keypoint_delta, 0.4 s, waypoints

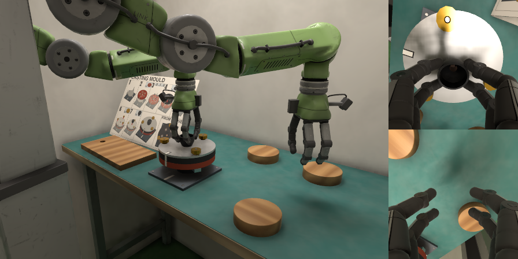R 268 266 628, 0 100 0, 3 0 -100, 49, tips 18 -33 147, 18 33 146, -18 33 147, -18 -32 147. L -28 286 824, 0 100 0, 42 0 91, 29, tips 18 23 146, 18 -22 146, -18 -23 146, -18 23 146. Base. Camera 406, -1 30 95, 100 2 0

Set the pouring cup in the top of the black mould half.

R500500500499499505499500496i500500500m500500500r500500500 L500500500505501510495501488t500508501i500492500m500492500r500508500 B500500500
